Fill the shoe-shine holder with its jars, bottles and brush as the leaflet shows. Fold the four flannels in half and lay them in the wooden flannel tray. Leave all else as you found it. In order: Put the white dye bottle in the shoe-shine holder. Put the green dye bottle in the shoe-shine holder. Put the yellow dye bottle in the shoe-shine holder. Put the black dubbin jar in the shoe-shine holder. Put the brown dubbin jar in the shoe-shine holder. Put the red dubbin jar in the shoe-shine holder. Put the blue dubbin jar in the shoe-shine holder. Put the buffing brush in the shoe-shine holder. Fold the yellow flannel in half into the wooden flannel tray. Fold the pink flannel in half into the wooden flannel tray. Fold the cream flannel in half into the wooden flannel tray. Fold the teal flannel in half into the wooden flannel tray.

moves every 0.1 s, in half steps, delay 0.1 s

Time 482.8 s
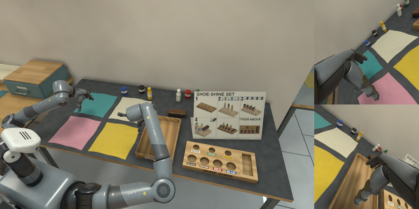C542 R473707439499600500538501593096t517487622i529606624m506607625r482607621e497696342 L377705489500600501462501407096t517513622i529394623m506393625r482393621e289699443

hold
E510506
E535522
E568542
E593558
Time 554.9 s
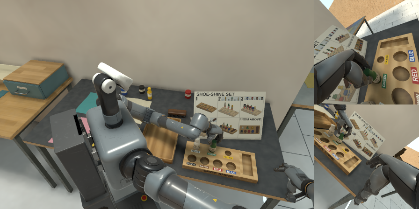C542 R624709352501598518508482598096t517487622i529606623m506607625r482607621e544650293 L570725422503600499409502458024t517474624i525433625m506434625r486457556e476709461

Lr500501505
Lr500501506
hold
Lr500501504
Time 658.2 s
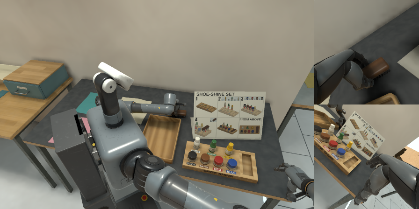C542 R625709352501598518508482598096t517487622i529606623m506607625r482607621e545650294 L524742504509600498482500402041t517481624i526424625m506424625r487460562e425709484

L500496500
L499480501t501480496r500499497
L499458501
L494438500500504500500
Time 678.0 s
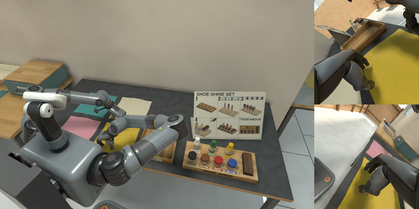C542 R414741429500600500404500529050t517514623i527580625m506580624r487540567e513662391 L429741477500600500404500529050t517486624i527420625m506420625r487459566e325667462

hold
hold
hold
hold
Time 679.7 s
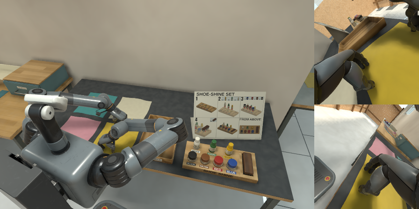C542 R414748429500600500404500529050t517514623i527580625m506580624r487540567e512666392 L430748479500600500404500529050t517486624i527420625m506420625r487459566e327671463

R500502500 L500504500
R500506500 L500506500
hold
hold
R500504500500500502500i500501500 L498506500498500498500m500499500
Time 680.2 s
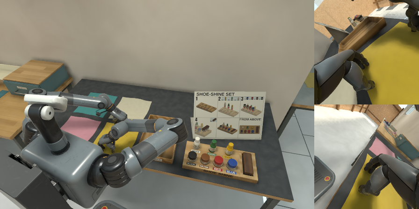C542 R414748429500600500404500529050t517514623i526579625m506580624r487540567e512666392 L430748479500600500404500529050t517487624i527420625m506420624r487459566e327672463

R502506500501500504500t500502500i500498500m500497500 L498506500497500496500t500497500i500502500m500502500
Rt500508500i500497500r500500499 Lt500492499i500504499m500504499r500500499
Rt501515499i500493500m500494499r500500497 Lt501483497i499508499m500508498r500500497
Rt501521497i499491499m500492498 Lt502476496i499511499m500510498
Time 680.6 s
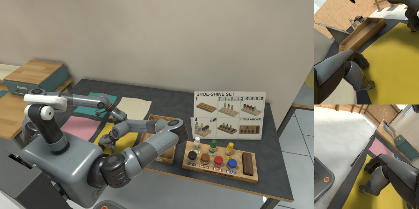C542 R414749429498600501404498529047t517514623i526577625m506578624r487540566e513667391 L430748479501600500404501529047t517486624i526423624m506423624r487459566e327672463

Rt501518497r500500497 Lt500499500i500498501m500498501r500500501
Rt502519497i499492499m500493499r500500497 Lt500506502i500497501m500497502
Rt501507499m500496500r500500497 Lt499512502
Rt500500501i500496500m500498501r500500497 Lt499511502i500497501
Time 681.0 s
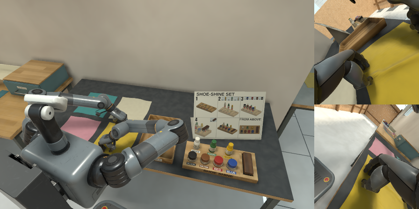C542 R414749429498600501404498529020t518534621i526570624m506569623r487540562e513667391 L430748479502600500404502529034t517475623i526425625m506425624r487460566e327672463

R502504500t499486503i500504501m500505502r500500505 Lt499511501i500499500
Rt499484503i501507501m500507502 Lt499511501i500501500
Rt499489502i500504501m500504501 L496506501t499504501i500504500m500503500
Rt499490501i500504500 Lt500498500i500503500m500502500
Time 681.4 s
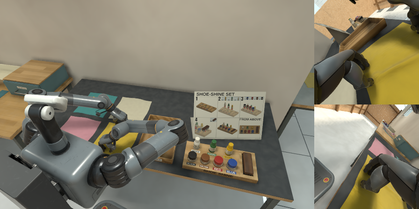C542 R414749429497600501404497529029t518527623i526573625m506573625r487540566e513668391 L430748479502600500404502529038t517479623i526425625m506425625r487459566e327672463

Rt499490501i500501500m500499500 Lt500492499i500504499m500504499r500500498
Rt499489501 Lt501487498i500506499m500505499r500500497
Rt499497501i500499500 Lt501483496i499508498m500508498
Rt500505499i500496499m500497499r500500499 Lt502481495i499509498m500508498r500500497
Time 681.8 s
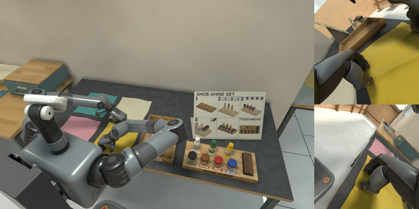C542 R414749429498600501404498529032t517524623i526574625m506573625r487540567e513668392 L429748479502600500404502529027t517474623i526430624m506430624r487459564e327672463

Rt501513498i499493499m500494498r500500497 Lt501488497r500500497
Rt501518495i499490498m500491497 L502502500t500498500i500502500m500502500
Rt501516496r500500497 Lt499505502i500499501r500500497
Rt500507498i500495499m500496499r500500497 Lt499507502m500499501
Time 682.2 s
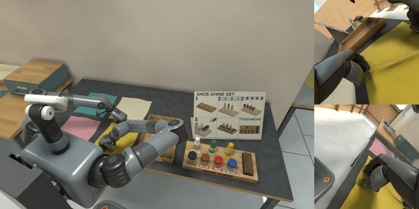C542 R414749429498600501404498529013t518537620i525568624m506566622r487540564e513667391 L430749479502600499404502529007t518460620i525438623m506436622r487459561e327672463

Rt499484504i500504501m500505502r500500503 L498502500t499506502m500499501r500499498
Rm500506503 Lt500504502i500498501m500499501
Rt499487503i500503502m500503502 L500502500t500504502m500499501r500499500
Rt499493502i500502502m500500501 Lt500505502i500497501m500498501r500500503
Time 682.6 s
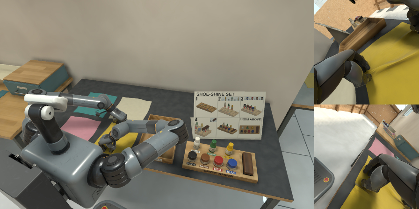C542 R414749429498600501404497529021t517531622i525568624m506569624r487540566e513668391 L430748479502600499404502529013t517465622i525436624m506435623r487459559e327672463

Rt499493502 Lt500508502i500497501m500498501r500501506
Li500497501m500498501r500502507
Rt499494501 Lt499509501i500497500m500498500r500501505
Lt499510501i500497500m500498500
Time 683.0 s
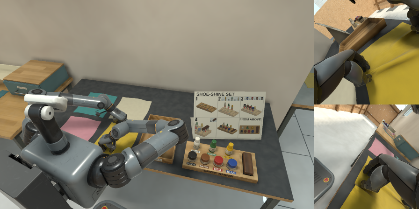C542 R414748429498600501404497529023t517528623i525567625m506568625r487540567e513668391 L430748479502600500404502529017t518468623i525434625m506434624r487460565e327672463

Rt499493501 Lt499510501
Ri500503500 Lt499510501i500499500
Rt500493501 Lt499509501i500501500
Lt499509501i500501500
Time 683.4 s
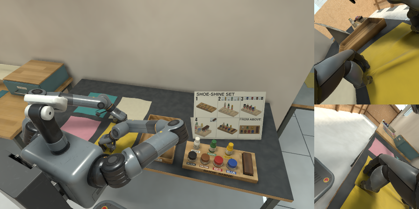C542 R414748429498600501404498529024t517528623i525567625m506568625r487540567e513668391 L430748479502600500404502529024t517472623i525432624m506432624r487460566e327672463

Rt500493501
R502504500t500490501i500505500m500502500 L498504502t500509501i500499500
R502492500500500502500t500489501 L498494502t500506501m500499500
R502480498500502502500t499489501m500502500 L498482500500502498500t500504500i500497500m500497500
R504474497500504502500t500494500i500503500m500505500 L504474497t500502500i501494500m500494500
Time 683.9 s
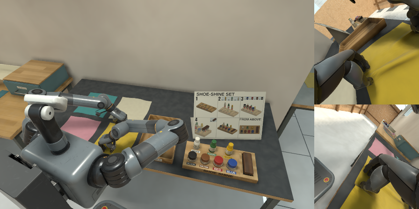C542 R414748429497600501404497529033t517521624i526572625m506569625r487540567e513667391 L430748479502600499404502529030t517479624i525432624m506432624r487460566e327672463

R505476495500502502500t500501500i500501500m500504500 L509474495500502500500t500499500i500496500m500496500
R517482491t500500499i500504500m500506500 L521482491500502500500t500504500i501494500m500494500
R529488489500500502500t500502500i500501500m500503500 L533488489t500502500i500498500m500497500
R536494486t500497500i500505500m500506500 L542494485t500506500i501494500m500494500e530496513
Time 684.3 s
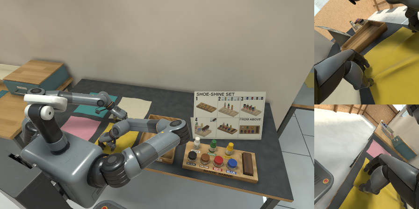C542 R416743428496600501405496530040t517517624i526574625m506574625r487540567e516665387 L432743478503600499405503530037t517480624i526427624m506427624r487460566e327671463

R540498484t500499500i500502500m500502500 L546496483t500502500i500498500m500498500
R538500484t500496500i500504500m500504500 L542500485t500504500i500496500m500496500
R534504487 L536504486
R529510489 L531508489
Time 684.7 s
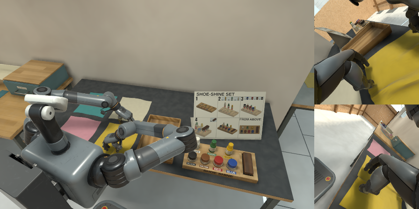C542 R424742425495600501405495530046t517516624i526578625m506578625r487540567e521665378 L441742475502600499405503531046t517484624i526422624m506422624r487460566e334671466

R527514490 L527512490i500499500
R521514491 L523512490
R515510494 L515508494
R508506497 L508504497
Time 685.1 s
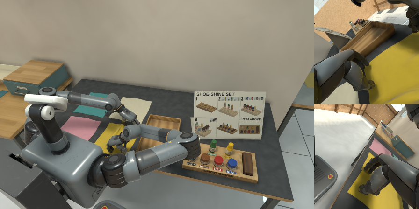C542 R430745423495600501405495530050t517513624i527580625m506580625r487540567e524667372 L447744473503600499405503531050t516486624i527420624m506420624r487460566e339673467

R502502498
hold
hold
R501506504 L500508500
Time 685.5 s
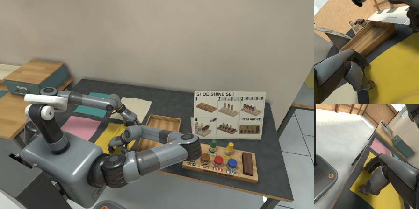C542 R431745422495600501405495530050t517513624i527580625m506580625r487540567e524667370 L448745472503600499405503530050t516486624i527420624m506420624r487460566e340674467

R501512508500500498500 L500514500
R501514506 L500516500
R500512502 L500512500
R500510500 L500510500
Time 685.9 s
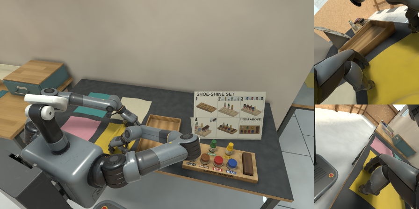C542 R431747423496600501405496530050t517513624i527580625m506580625r487540567e523668372 L448747472503600499405503531050t516486624i527420624m506420624r487460566e341675467

R500508500 L500506500
hold
Lt501500500
hold
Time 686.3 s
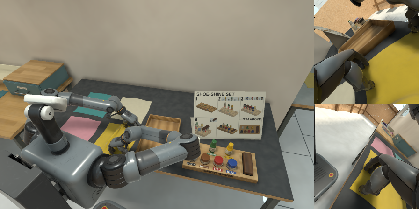C542 R431748423497600501405497530051t516513624i527580625m506580625r487540567e523668372 L448748472503600500405503531050t516486623i527420624m506420624r487460566e341675467

L500506500
Rt500503500i500498500m500497500 Lt501498500i500502500m500502500
Rt501508499i500496499r500500499 Lt501494500
Rt501515498i499493499m500494499r500500497 Lt501486499i500506500m500506499r500500498
Rt502520497i499491499m500492498 Lt502478497i499510499m500509498r500500497
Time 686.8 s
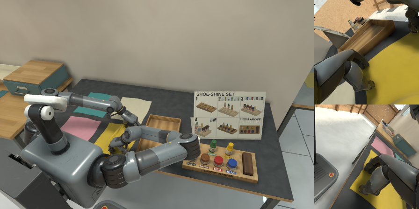C542 R431748423497600501405497530047t516514624i526577625m506578625r487540566e523668373 L448748472502600500405502531048t516486623i526422625m506422624r487460566e341675467

Rt501518497i500494499r500500497
Rt502517497i499493499m500493499r500500497 Lt502477495i499510498m500510498r500500497
Rt501508499 Lt500510502i500495501m500496502r500500503
Rt500502500i500498500m500498500r500500497 Lt499517503i501493501
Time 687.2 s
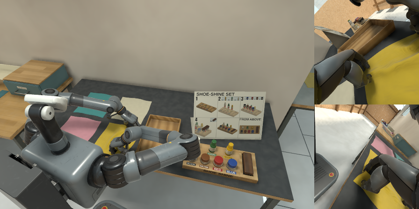C542 R431749423497600501405497530021t518532621i526569623m506569623r487540562e523669372 L449748472503600499405503531016t518464620i525432623m506432622r487460563e341675467

Rt499496502i500500501m500500501r500500497 Lt499517503i501491502
Lt499514502
Rt500495502r500501499 Lt499512501i500499500
Rt500496501i500499500m500499500r500501501 L500500502t499512501i500501500
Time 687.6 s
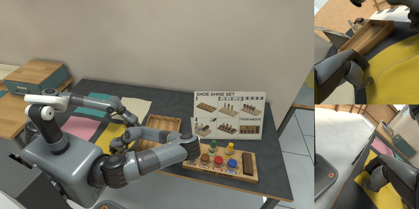C542 R431749423496600501405496530019t517532622i525568624m506569624r487540559e523669372 L449748472503600499405503531035t517476623i526423625m506425625r487460567e341675467

Rt500497501 Lt499512501
Rr500500502 Lt499510501i500501500
L498502500t499506500
hold
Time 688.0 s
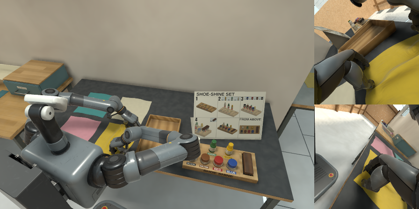C542 R431749423496600501405496530019t517532622i525567624m506568624r487541561e523669372 L449748472503600499405503531044t517485624i526425625m506425625r487460567e341675467

Rr500500501 Lt500503500
Rt500496501 Lt500501500
Rm500500501r500500502 L498504500499500496500
Rt499497502m500499501r500499505 L498506500497500494500t500499500i500504500m500503500
Rt499500502i500497501m500497501 Lt500495500i499506500m500505500
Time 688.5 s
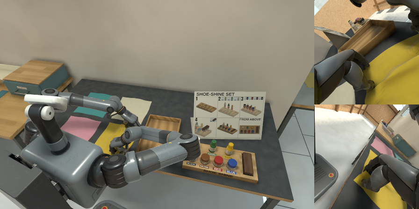C542 R431749423496600501405496530019t518532622i525567624m506568624r487541562e523669372 L449748472504600499405504531045t516486624i526425625m506425625r487460567e341675467

Rm500495500 Lt501494500m500505500
Rt500502500i500496500m500495500 Li499506500m500505500
Rt500504500i499494500m500495500 Lt501494500i499506500m500505500
Rt500504500i499494500m500495500 Li499506500m500505500
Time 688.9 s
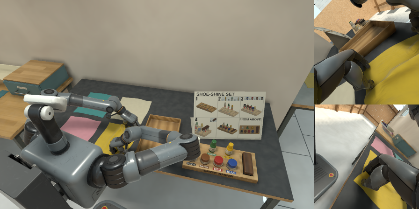C542 R431748423497600501405496530014t517533624i525564625m506563625r487540566e523669372 L448748472505600499405505530037t516484624i526431625m506430625r487460567e340676467

Rm500495500 Lt501493500i499506500m500505500
Rt500501500i499494500m500495500 Lt501498500i499506500m500505500
Ri499494500m500495500 Li499507500m500505500
Ri499493500m500495500 Li499507500m500505500
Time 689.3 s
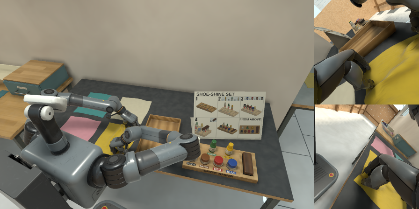C542 R431748423497600501405497530007t517534624i524558625m506558625r487540566e523668372 L448748472504600499405505530030t516484624i525438625m506436625r487460567e340676467

Ri499493499m500494500 Li499507500m500505500
Ri499493498m500494499 Li499507500m500505500
Rm500494499 Li499507499m500506500
Rt500508498i500495499m500497498 Li499506499m500506500
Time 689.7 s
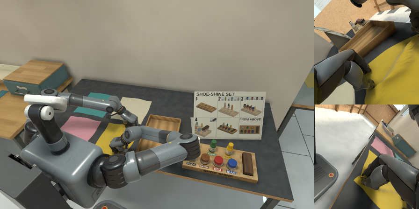C542 R431748423497600501405496530001t517534624i524551625m506552625r487540566e523668372 L449748472505600499405505530024t516484624i524446626m506442625r487460567e340676467

Rt502520493i499490496m500493495r500500498 Lm500506500
Rt503532486i499484493m500488492r500500497 Lm500506499
Rt504535484i499482492m500486492 Lt500492499i500499500m500501499
Rr500500497 Lt501484498i500503499m500503498r500500499
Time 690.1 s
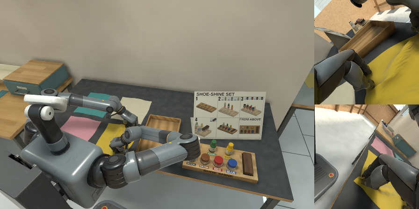C542 R431748423497600501405496530000t517534624i524549624m506549623r487540565e523669372 L449748472505600499405505530017t516484624i524452624m506449625r487460567e340676467

Rr500500497 Lt500492499i500500501m500502500r500500499
Lt501484498i500503499m500504499
Rr500500497 Lt502475494i499509496m500509496r500500497
Lt504463488i499515493m500515492
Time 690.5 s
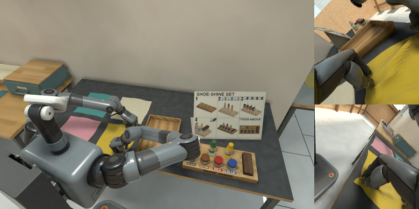C542 R431748423497600501405496530000t517535624i524549624m506547623r487540561e523669372 L448748472504600499405505530010t516479623i523453624m506452624r487460566e340676467

Rr500501497 Lt504470489r500500497
Lr500500497
Rr500501498 Lt504474489i499511494r500500497
Rr500501498 Lt504473489r500500497
